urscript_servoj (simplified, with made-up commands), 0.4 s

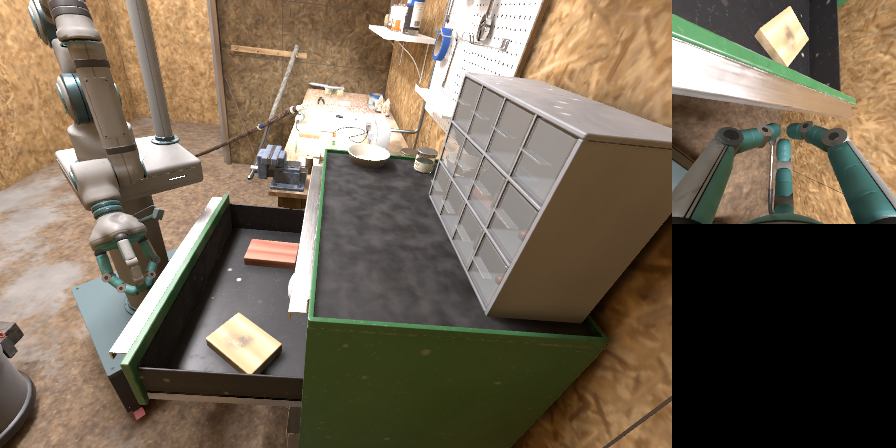R joints 3 -29 71 124 0 -32 60, 430 -88 109, 73 -3 -68, 30 -88 36, 11, tips 0 -16 178, 13 7 178, -14 7 178. Camera 1098 -174 693, -55 62 -56, 70 71 10
servoj([0.0492, -0.5104, 1.2379, 2.1561, -0.0051, -0.5631, 1.0522])
rq_move(240)
set_thumb([0.000, -0.016, 0.178])
set_index([0.013, 0.007, 0.178])
set_middle([-0.014, 0.007, 0.178])

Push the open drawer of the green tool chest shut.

servoj([-0.0255, -0.4542, 1.2474, 2.0621, -0.0044, -0.5387, 1.0476])
rq_move(236)
set_thumb([0.000, -0.017, 0.179])
set_index([0.015, 0.008, 0.179])
set_middle([-0.015, 0.008, 0.179])
